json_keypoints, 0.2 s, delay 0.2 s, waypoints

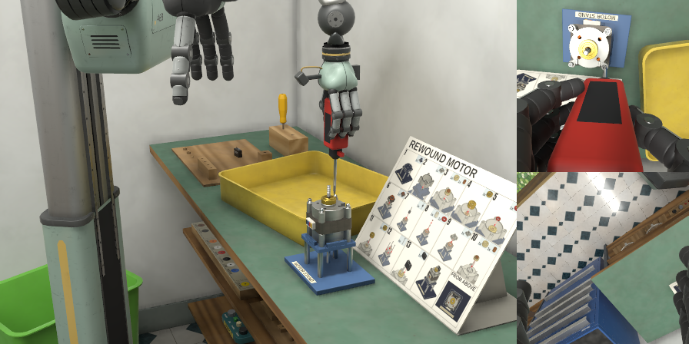R 362 -560 1349, 0 0 -100, 0 100 0, 126, tips 0 -75 145, 23 74 147, 0 74 147, -23 74 147. L 487 25 1127, 1 -3 -100, -54 84 -3, 35, tips 0 26 144, 23 -25 146, 0 -27 147, -23 -24 146. Base. Camera 628 -1426 1528, -20 92 -32, 98 20 -3
{"right": {"points": [361.7, -560.1, 1469.0, 361.5, -633.0, 1348.9, 361.5, -486.9, 1349.2], "thumb": [0.0, -75.3, 145.1], "index": [23.0, 73.6, 146.7], "middle": [0.0, 73.6, 146.7], "ring": [-23.0, 73.7, 146.7]}, "left": {"points": [486.3, 28.2, 1247.0, 472.4, 48.3, 1126.3, 502.2, 1.9, 1127.8], "thumb": [0.0, 25.7, 144.0], "index": [23.0, -24.8, 146.1], "middle": [0.0, -27.1, 146.5], "ring": [-23.0, -23.9, 146.2]}, "base": [0.0, 0.0, 0.000]}

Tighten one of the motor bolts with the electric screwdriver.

{"right": {"points": [362.3, -560.1, 1468.7, 362.2, -633.0, 1348.6, 362.2, -486.9, 1348.8]}, "left": {"points": [486.5, 27.3, 1243.7, 476.5, 41.5, 1123.3, 498.4, 7.3, 1124.3], "thumb": [0.0, -11.4, 126.0], "index": [23.0, -1.9, 138.2], "middle": [0.0, -1.2, 137.5], "ring": [-23.0, -1.1, 138.3]}, "base": [0.2, 0.5, 0.000]}
